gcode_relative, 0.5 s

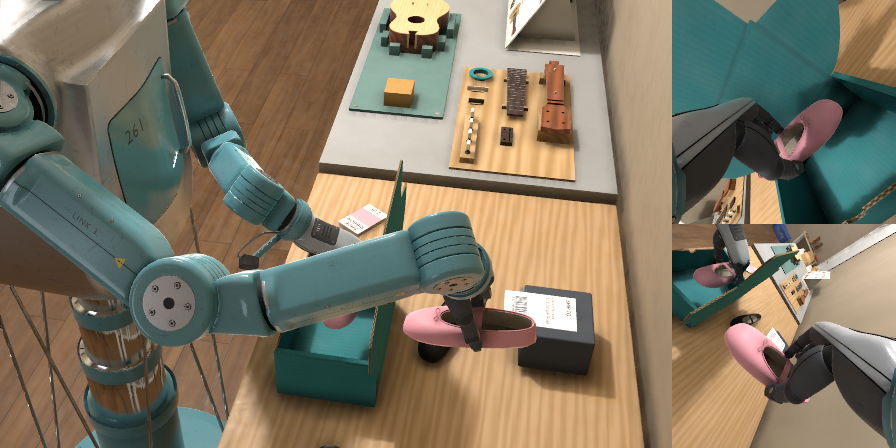R 612 -198 1067, 29 -2 -96, 4 100 -1, 28, tips 14 17 124, 15 74 125, 6 45 63. L 415 13 916, 17 28 -95, -99 7 -15, 28, tips 15 -16 124, 15 -74 125, 6 -45 63. Base. Camera 580 -946 1801, -15 77 -62, 98 19 0

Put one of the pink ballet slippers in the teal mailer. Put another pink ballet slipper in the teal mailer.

T1 G91 G1 X0.0 Y0.0 Z0.0 A0.0 B0.0 C0.0 S12.4
T2 G91 G1 X3.0 Y-3.7 Z-9.5 A0.2 B0.3 C1.5 S13.1
T2 M100 (thumb) 1.1 0.9 0.9
